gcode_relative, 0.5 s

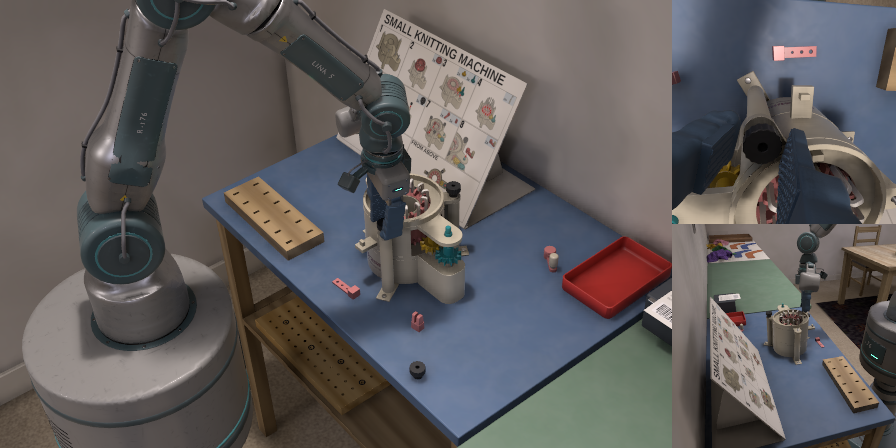R 440 -119 164, 6 17 -98, 27 95 18, 32. Base. Camera -309 -1098 1160, 43 64 -63, 79 -61 -8

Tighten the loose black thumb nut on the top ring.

G91 G1 X1.9 Y-4.1 Z-0.7 A0.3 B0.0 C-14.1 S0.3
